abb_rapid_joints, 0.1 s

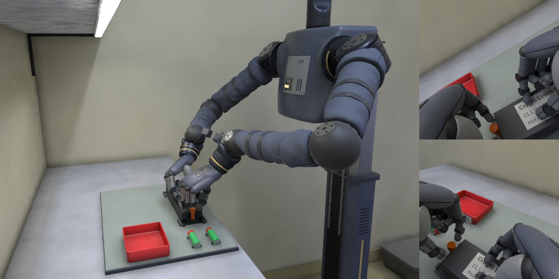R joints 42 38 -74 106 32 -40 70, 474 -21 58, -11 50 -86, 97 25 2, 6, tips 18 32 124, 15 62 125, 6 44 75, -10 40 66, -22 39 59. L joints 54 39 -90 116 16 -69 92, 471 58 63, 4 -17 -98, -100 0 -4, 13, tips 15 -27 125, 15 -66 125, 6 -44 74, -10 -40 66, -22 -39 60. Torso joints 794. Base. Camera 716 955 477, -30 -92 -23, -95 31 -1
T_ROB_R: MoveAbsJ [41.7,38.2,-74.3,106.2,31.6,-40.5,69.5], vmax, fine, tool0;
T_ROB_R: g_MoveTo 5.9;
T_ROB_R: Set_thumb [18.3,31.7,124.0];
T_ROB_R: Set_index [15.5,61.5,124.5];
T_ROB_R: Set_middle [6.4,43.6,74.8];
T_ROB_R: Set_ring [-10.0,40.2,66.2];
T_ROB_R: Set_little [-21.7,38.8,59.3];
T_ROB_L: MoveAbsJ [53.8,39.1,-89.5,115.7,15.6,-68.6,92.3], vmax, fine, tool0;
T_ROB_L: g_MoveTo 12.7;
T_ROB_L: Set_thumb [15.2,-27.2,124.6];
T_ROB_L: Set_index [15.3,-66.2,125.3];
T_ROB_L: Set_middle [6.3,-43.7,74.3];
T_ROB_L: Set_ring [-9.8,-40.2,66.1];
T_ROB_L: Set_little [-21.6,-38.9,59.5];
Set_torso [794.1];
Set_base [0.0,0.0,0.0];

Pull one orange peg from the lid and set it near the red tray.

T_ROB_R: MoveAbsJ [41.1,37.5,-75.0,104.3,31.3,-40.3,69.2], vmax, fine, tool0;
T_ROB_R: g_MoveTo 14.0;
T_ROB_R: Set_thumb [7.3,26.7,125.0];
T_ROB_R: Set_index [13.6,67.7,125.7];
T_ROB_R: Set_middle [6.0,43.6,74.3];
T_ROB_R: Set_little [-21.5,38.9,60.0];
T_ROB_L: MoveAbsJ [52.5,38.4,-89.8,113.1,14.3,-66.7,92.3], vmax, fine, tool0;
T_ROB_L: g_MoveTo 12.3;
T_ROB_L: Set_index [14.8,-65.8,125.5];
T_ROB_L: Set_middle [6.3,-43.6,74.3];
T_ROB_L: Set_ring [-10.0,-40.3,66.2];
T_ROB_L: Set_little [-21.2,-39.0,59.9];
Set_torso [793.2];
